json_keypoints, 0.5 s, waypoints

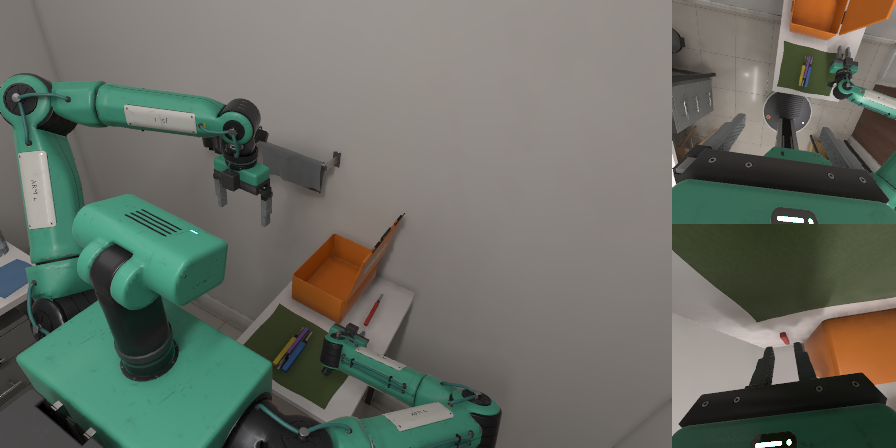R 612 -139 52, 83 3 -56, -3 100 0, 29. L 408 114 530, 0 0 -100, 0 -100 0, 110. Base. Camera -138 -368 1063, 72 33 -61, 49 -87 10
{"right": {"points": [512.3, -142.8, 119.3, 612.3, -163.9, 51.8, 610.7, -115.0, 51.8]}, "left": {"points": [407.9, 113.7, 650.4, 407.9, 48.6, 530.4, 407.8, 178.6, 530.4]}, "base": [0.0, 0.0, 0.000]}

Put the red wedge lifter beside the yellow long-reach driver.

{"right": {"points": [588.6, -144.8, 98.7, 688.2, -164.6, 30.3, 686.1, -115.8, 30.5]}, "left": {"points": [408.0, 114.2, 650.3, 408.1, 49.1, 530.3, 408.0, 179.1, 530.3]}, "base": [0.1, -0.1, 0.000]}
